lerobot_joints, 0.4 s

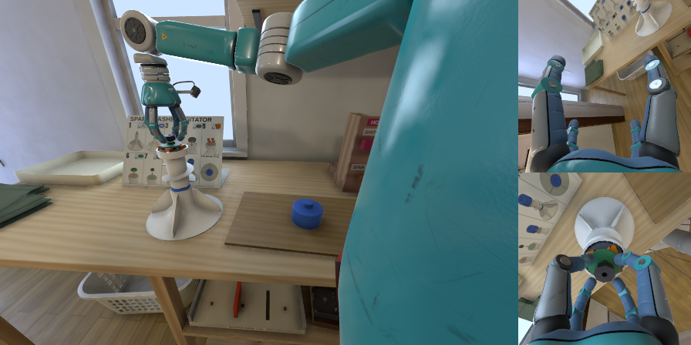R joints 69 47 -49 66 -104 99 90, 574 -325 258, 0 0 -100, -47 88 0, 41, tips 0 -27 123, 27 0 123, 0 27 123, -27 0 123. L joints -1 100 22 143 -94 37 -69, 383 254 457, 70 -53 -48, -66 -74 -15, 126, tips 0 73 123, 73 0 123, 0 -73 123, -73 0 123. Torso joints 544. Base. Head -57 26. Camera 127 -77 370, 50 -75 -43, -83 -55 0
{"right_j1.pos": 68.6, "right_j2.pos": 47.2, "right_j3.pos": -49.2, "right_j4.pos": 65.8, "right_j5.pos": -104.3, "right_j6.pos": 99.3, "right_j7.pos": 90.2, "right_grip.pos": 32, "right_thumb_x.pos": 0.0, "right_thumb_y.pos": -27.3, "right_thumb_z.pos": 123.4, "right_index_x.pos": 27.0, "right_index_y.pos": 0.0, "right_index_z.pos": 123.3, "right_middle_x.pos": 0.0, "right_middle_y.pos": 27.1, "right_middle_z.pos": 123.0, "right_ring_x.pos": -27.1, "right_ring_y.pos": 0.0, "right_ring_z.pos": 123.2, "left_j1.pos": -0.6, "left_j2.pos": 100.5, "left_j3.pos": 22.0, "left_j4.pos": 142.7, "left_j5.pos": -93.9, "left_j6.pos": 37.4, "left_j7.pos": -68.8, "left_grip.pos": 100, "left_thumb_x.pos": 0.0, "left_thumb_y.pos": 72.7, "left_thumb_z.pos": 123.1, "left_index_x.pos": 72.8, "left_index_y.pos": 0.0, "left_index_z.pos": 123.1, "left_middle_x.pos": 0.0, "left_middle_y.pos": -72.8, "left_middle_z.pos": 123.1, "left_ring_x.pos": -72.8, "left_ring_y.pos": 0.0, "left_ring_z.pos": 123.1, "t1.pos": 543.9, "forward.pos": 0.0, "left.pos": 0.0, "turn_left.pos": 0.0, "pan.pos": -56.6, "tilt.pos": 25.7}

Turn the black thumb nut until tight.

{"right_j1.pos": 69.6, "right_j2.pos": 48.2, "right_j3.pos": -51.7, "right_j4.pos": 65.8, "right_j5.pos": -102.1, "right_j6.pos": 97.9, "right_j7.pos": 39.4, "right_grip.pos": 33, "right_thumb_x.pos": 0.0, "right_thumb_y.pos": -27.3, "right_thumb_z.pos": 123.5, "right_index_x.pos": 27.0, "right_index_y.pos": 0.0, "right_index_z.pos": 123.4, "right_middle_x.pos": 0.0, "right_middle_y.pos": 27.0, "right_middle_z.pos": 123.0, "right_ring_x.pos": -26.7, "right_ring_y.pos": 0.0, "right_ring_z.pos": 122.7, "left_j1.pos": -0.4, "left_j2.pos": 100.5, "left_j3.pos": 22.3, "left_j4.pos": 142.5, "left_j5.pos": -93.4, "left_j6.pos": 37.5, "left_j7.pos": -69.0, "left_grip.pos": 100, "left_thumb_x.pos": 0.0, "left_thumb_y.pos": 72.7, "left_thumb_z.pos": 123.1, "left_index_x.pos": 72.8, "left_index_y.pos": 0.0, "left_index_z.pos": 123.1, "left_middle_x.pos": 0.0, "left_middle_y.pos": -72.8, "left_middle_z.pos": 123.1, "left_ring_x.pos": -72.8, "left_ring_y.pos": 0.0, "left_ring_z.pos": 123.1, "t1.pos": 542.1, "forward.pos": 0.0, "left.pos": 0.0, "turn_left.pos": 0.0, "pan.pos": -56.5, "tilt.pos": 25.7}
